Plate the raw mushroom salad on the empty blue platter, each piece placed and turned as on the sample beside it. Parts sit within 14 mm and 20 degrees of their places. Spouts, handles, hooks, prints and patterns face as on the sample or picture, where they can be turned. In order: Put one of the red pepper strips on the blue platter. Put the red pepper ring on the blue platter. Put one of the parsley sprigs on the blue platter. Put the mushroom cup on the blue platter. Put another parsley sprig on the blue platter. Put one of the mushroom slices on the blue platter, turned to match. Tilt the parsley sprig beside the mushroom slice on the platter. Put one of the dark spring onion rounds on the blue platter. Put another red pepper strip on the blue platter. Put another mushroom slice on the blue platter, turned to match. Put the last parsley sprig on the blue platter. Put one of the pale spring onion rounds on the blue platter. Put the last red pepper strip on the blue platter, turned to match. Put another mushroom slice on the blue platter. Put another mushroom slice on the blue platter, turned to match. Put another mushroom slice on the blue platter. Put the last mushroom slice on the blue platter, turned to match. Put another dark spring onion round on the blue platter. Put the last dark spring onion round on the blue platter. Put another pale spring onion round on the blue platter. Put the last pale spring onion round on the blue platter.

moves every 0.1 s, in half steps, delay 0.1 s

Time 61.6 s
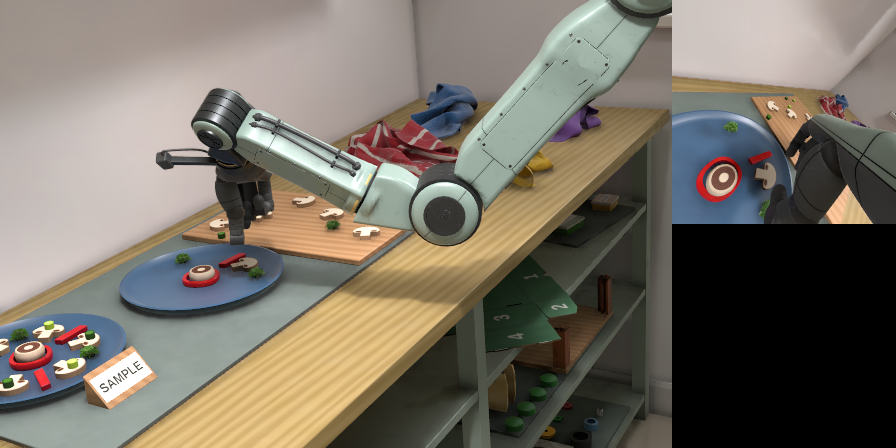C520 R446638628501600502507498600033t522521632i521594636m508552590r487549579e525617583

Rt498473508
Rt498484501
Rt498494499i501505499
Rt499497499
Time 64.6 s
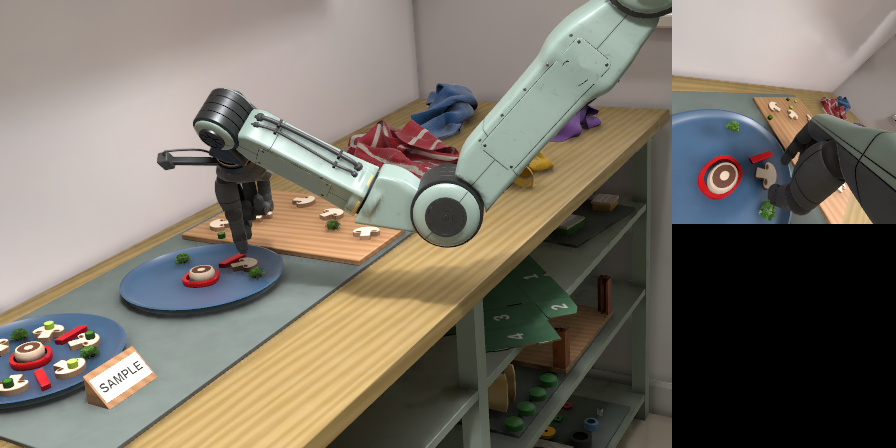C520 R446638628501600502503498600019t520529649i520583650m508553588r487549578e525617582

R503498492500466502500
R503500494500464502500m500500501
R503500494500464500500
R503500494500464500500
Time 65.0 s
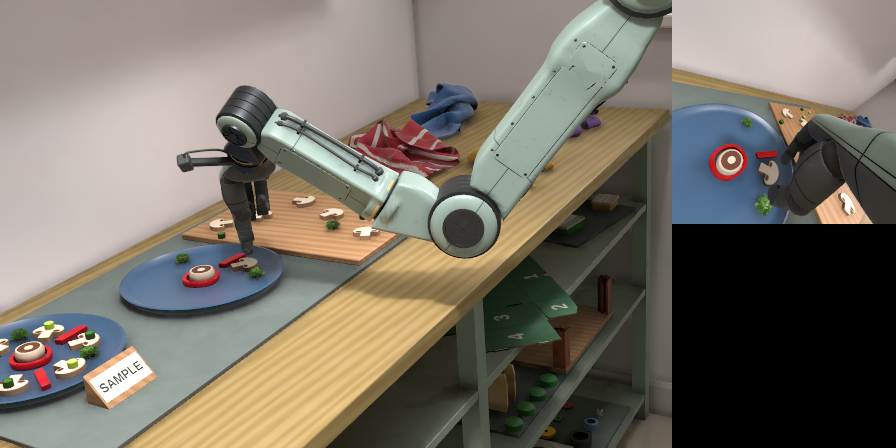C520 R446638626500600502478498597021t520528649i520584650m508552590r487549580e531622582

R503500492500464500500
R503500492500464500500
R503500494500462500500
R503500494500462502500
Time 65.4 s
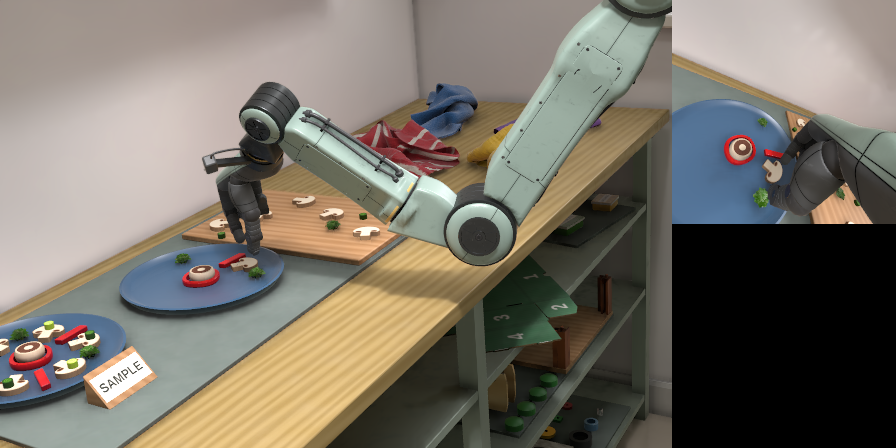C520 R447638625500600503451498587021t520528649i520584650m508552590r487549580e537626583

R503500494498464502500
R503500494498464500500
R503500492500464500500
R503500494500464500500
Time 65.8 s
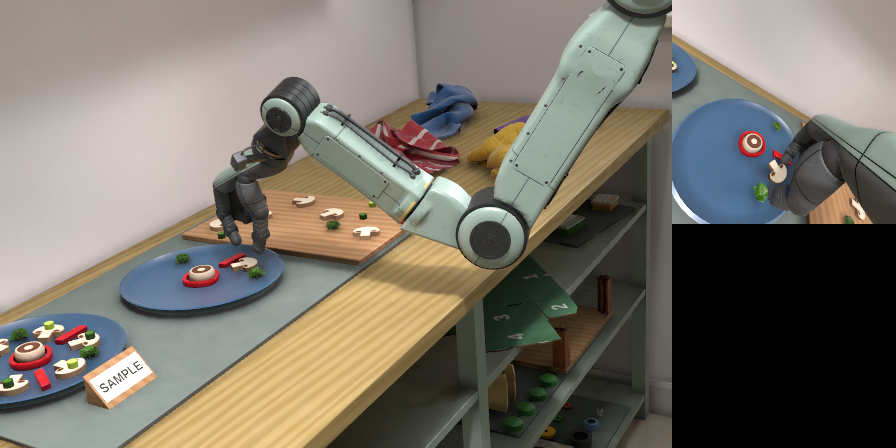C520 R447638623499600502429498570021t520528649i520584650m508552590r487549580e541628585

R503500494500464500500
R503500494500464502500
R503502494498464500500
R503504494498464500500
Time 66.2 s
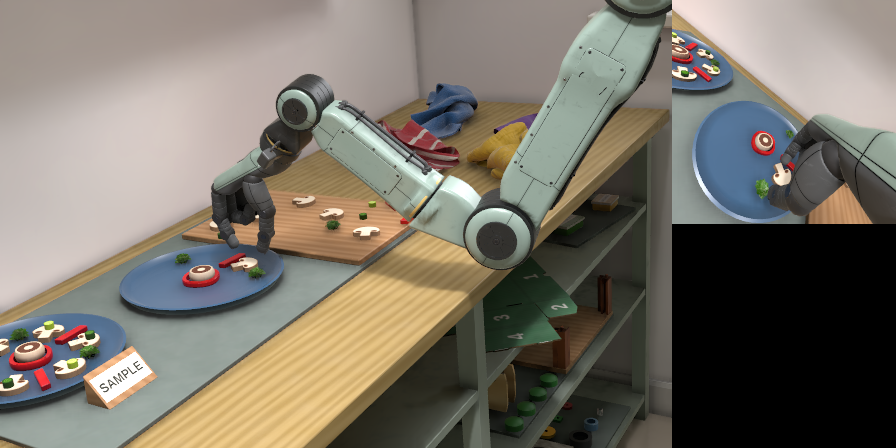C520 R447638622498600502412497547021t520528649i520584650m508552590r487549580e545630587

R503504494500464500500
R503504494500462500500
R503504494498462500500
R502504496498464500500
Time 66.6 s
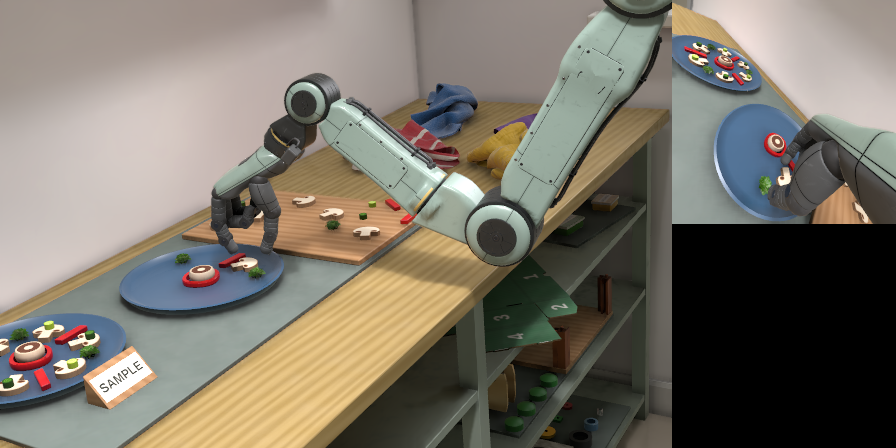C520 R448639620498600501402498520021t520528649i520584650m508552590r487549580e546630590

R500504496500464500500
R500504496500464500500
R503504494498464500500
R502506496498464500500
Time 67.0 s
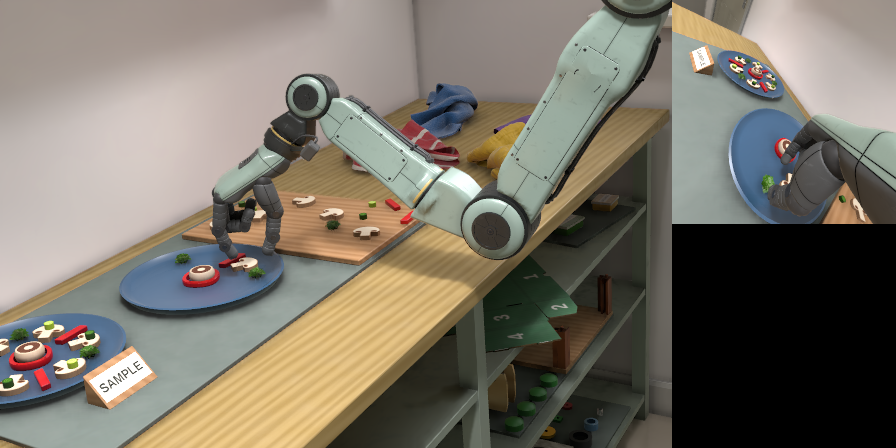C520 R448640619498600501400498492021t520528649i520584650m508552590r487549580e545628593

R500506498500464500500
R500506498500464500500
R500506498498464500500
R502508498498464500500
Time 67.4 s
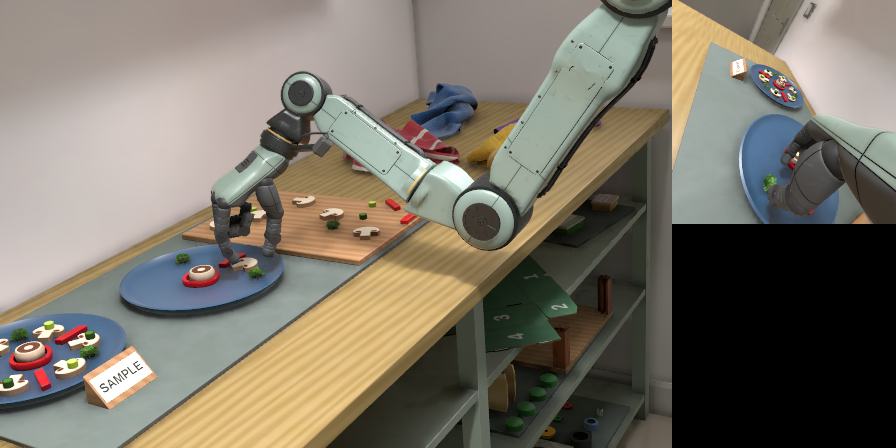C520 R448641619498600500406498465021t520528649i520584650m508552590r487549580e543626597

R500506498500464500500
R500506500500466500500
R500506500498468500500
R500506500498470500500
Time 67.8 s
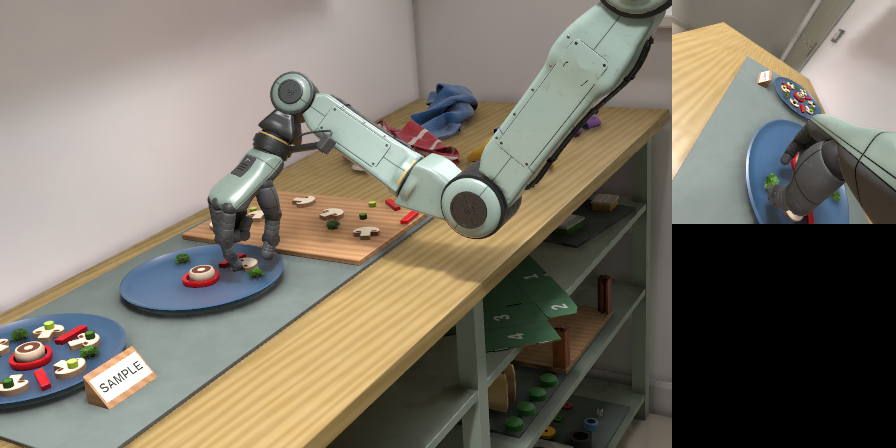C520 R449643618498600499419498441021t520528649i520584650m508552590r487549580e539623601

R500506500500474500500
R500508500500478500500
R500508500500480500500
R500506500500482500500
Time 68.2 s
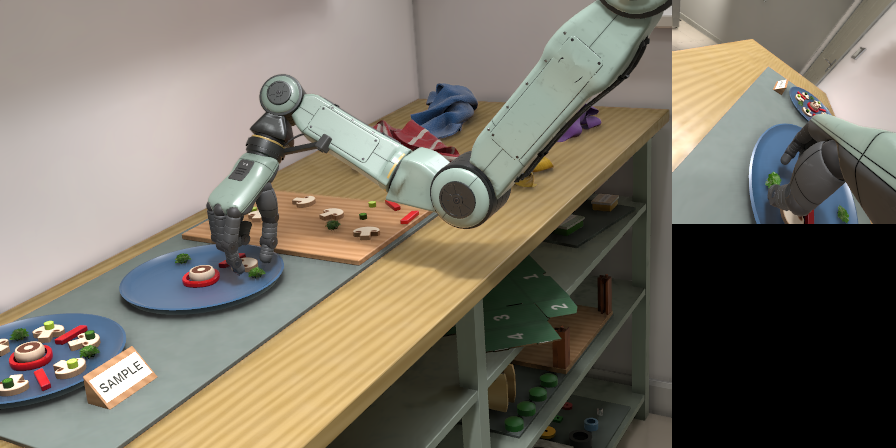C520 R449645618498600498432498427021t520528649i520584650m508552590r487549580e536619604

R500506500500486500500
R500506500500490500500
R500506500500492500500
R500508500500494500500
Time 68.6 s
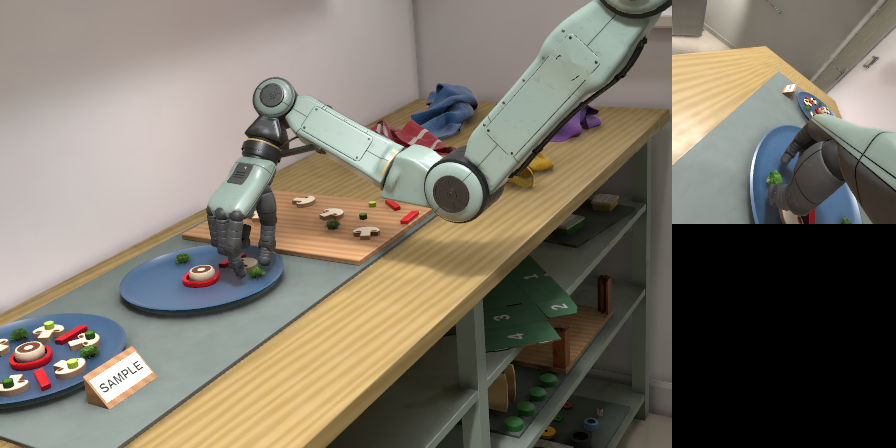C520 R449646618498600498440498420021t520528649i520584650m508552590r487549580e534617605

R500508500
R500506500
R500506500
R500504500
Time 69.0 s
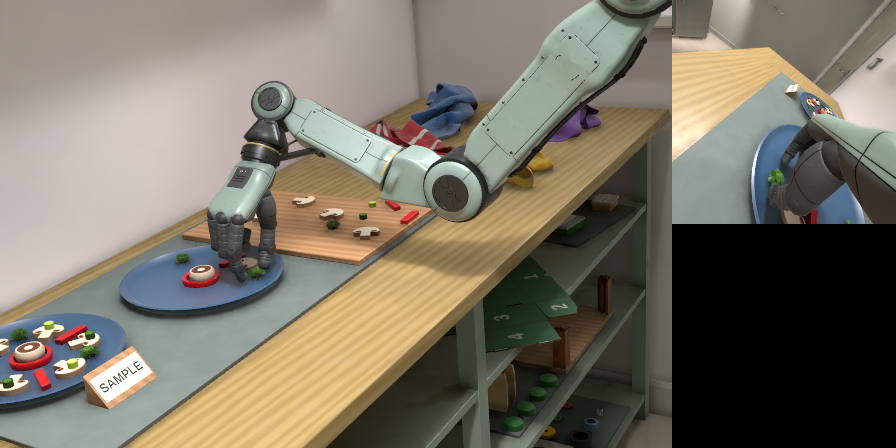C520 R448648618498600498441498419021t520528649i520584650m508552590r487549580e533617605

hold
hold
Rt500501500
Rt500505500i500496500
hold
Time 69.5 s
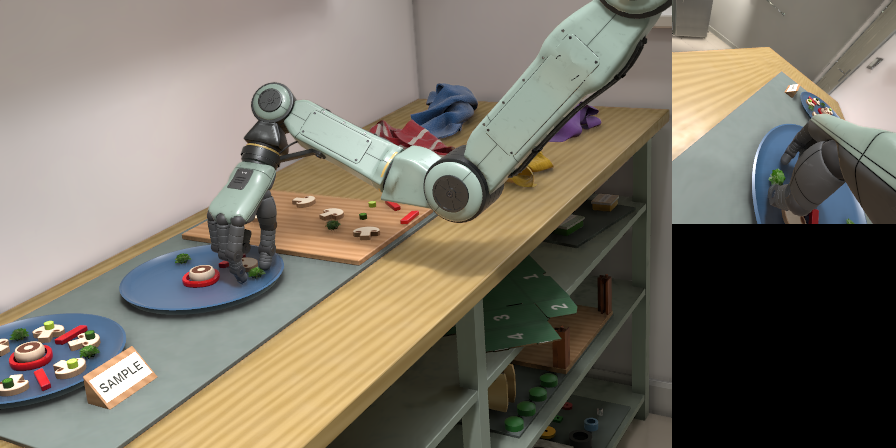C520 R448648618498600498441498419021t520528649i520584650m508552590r487549580e534617605

Rt500504500i500496500
Rt500504500i501496500
Ri501496500
Ri500498500m500500499r500500499
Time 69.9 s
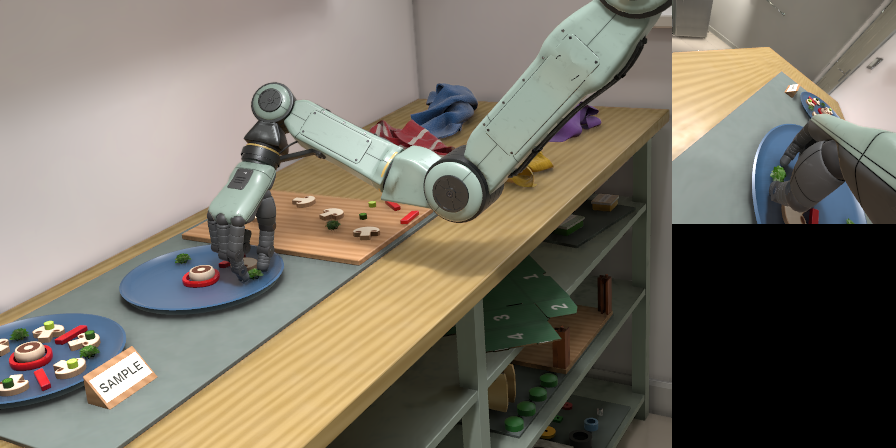C520 R448648618498600498441498419013t520534649i520580650m508552590r487549580e534617605

Rm500500497r500500498
Rt500502499i500498499m500500497r500500497
R498502504m500500497r500500497
R495502510i500498500
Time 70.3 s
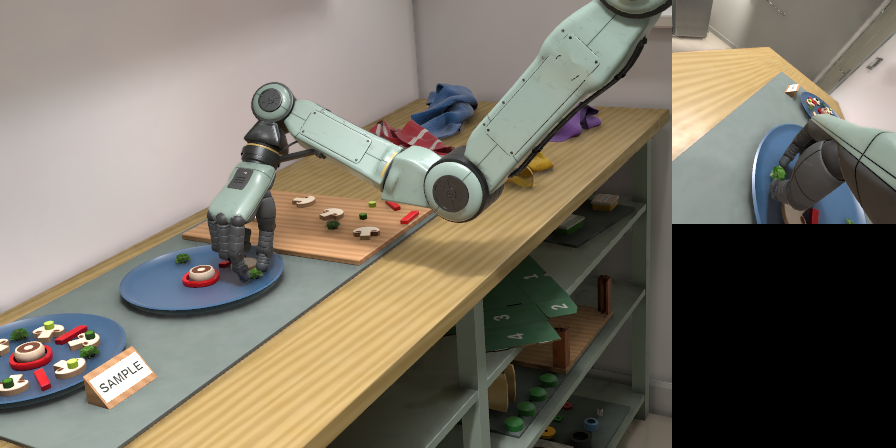C520 R448648618498600498441498419011t520535649i521578650m508553587r487549578e534617605

R493500511
R493500511m500500499
R497502508
R500500504
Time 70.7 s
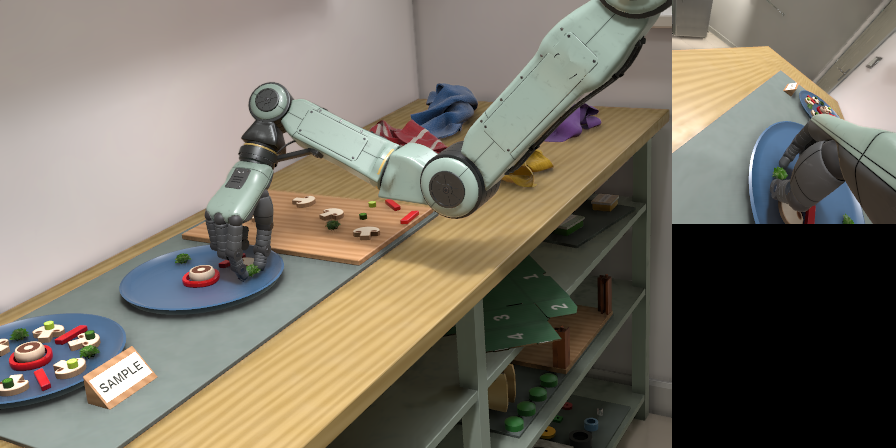C520 R447648620499600498441498419009t520536648i521577650m508552585r487549576e532616607

hold
hold
hold
Rt499497501i499503500m500500502r500500501
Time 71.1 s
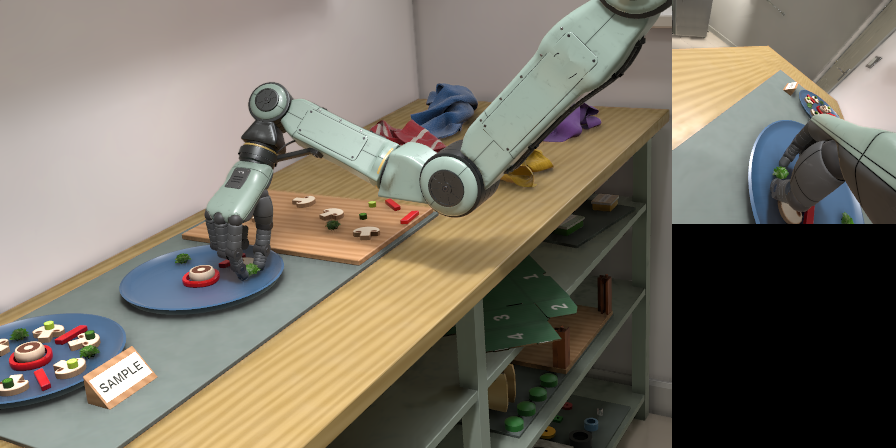C520 R447648621498600498441498419009t520536648i521577650m508553585r487549576e532616607

Rt499494501i499506500m500500503r500500503
Rt499493501i499506500r500500504
Rt500493500m500500503
Rt500495500i500502500
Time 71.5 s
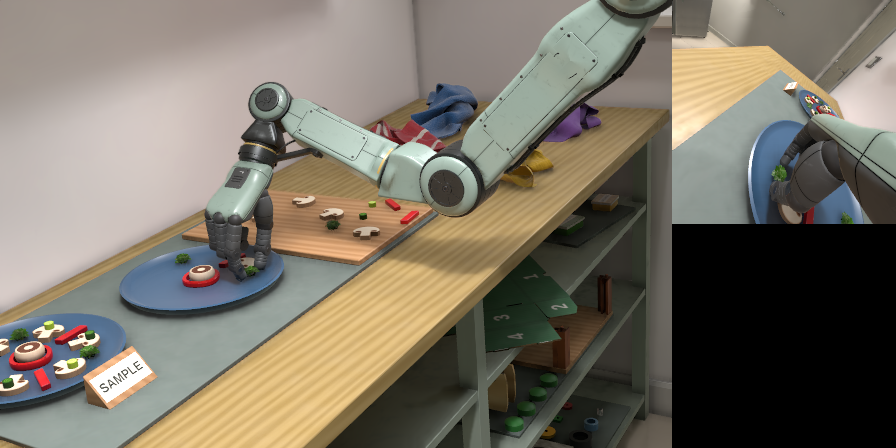C520 R447648621498600498441498419016t519532649i520582650m508553588r487549579e532616607

Rt501496500
hold
R500496500t500498500
R500486500
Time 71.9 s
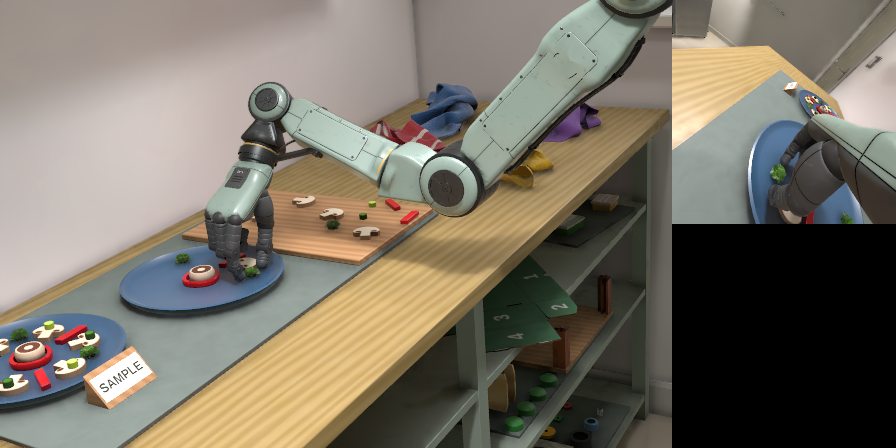C520 R447648621498600498441498419021t520527649i520584650m508552590r487549580e532616607

R500474500t500501500
R500464500t500502500
R500466500
R500482500
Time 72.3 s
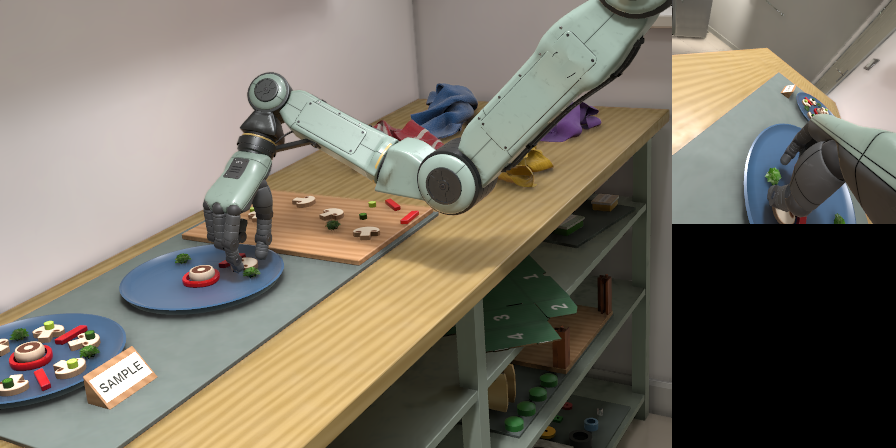C520 R447643621498600498441498419021t520527649i520584650m508552590r487549580e531614607

hold
hold
R500490500
R500480500
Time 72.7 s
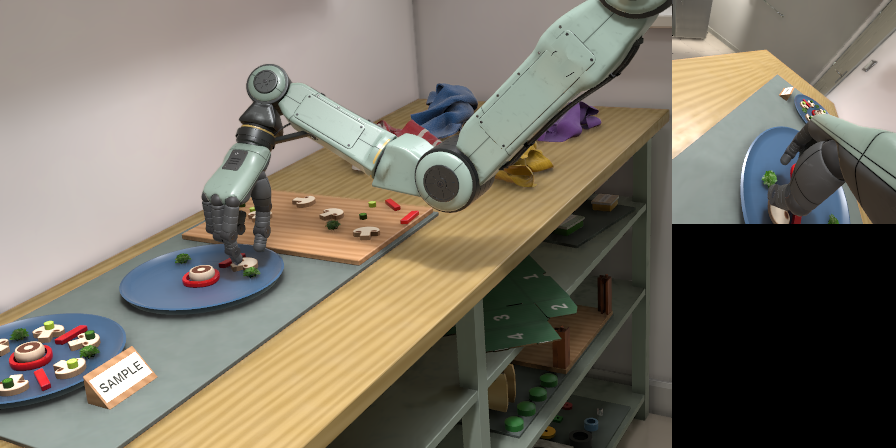C520 R447641621498600498441498419021t520528649i520584650m508552590r487549580e531614608

R500484500
hold
hold
hold
Rt499496501i499506501
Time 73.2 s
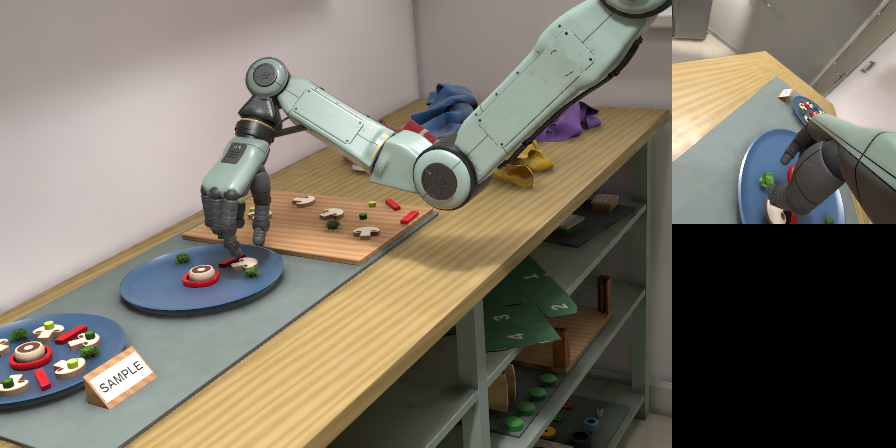C520 R447638621498600498441498419021t520528649i520584650m508552590r487549580e530613608

Rt499484502i498519502
Rt500473502i499531501
Rt501469499i501529498
Rt500475497i501520496
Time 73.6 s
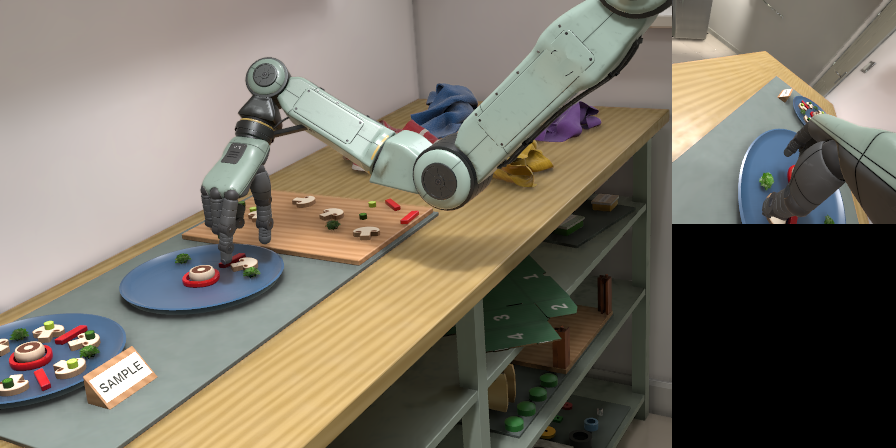C520 R447638621498600498441498419057t519506651i518611652m508552590r487549580e530613608

Rt500486497i501510497
hold
hold
hold
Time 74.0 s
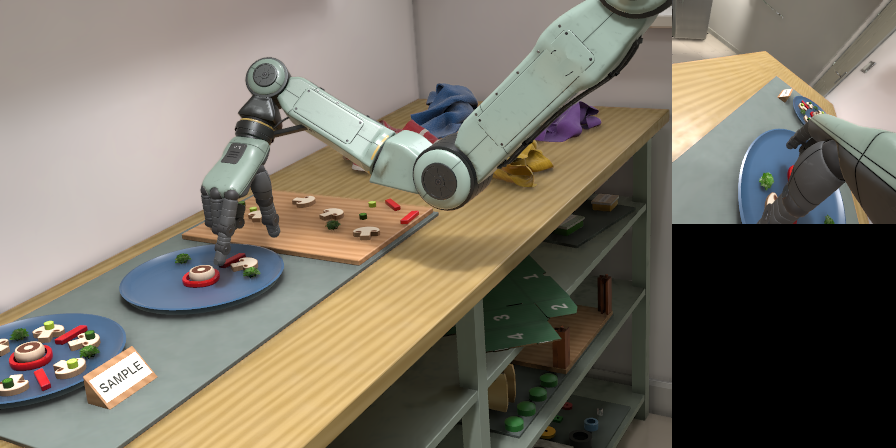C520 R447638621498600498441498419080t519487648i520621650m508552590r487549580e530613608

Rt500501500i499498500
Rt500505501i500495500
Rt500508501i500493500
Rt500510501i500494499
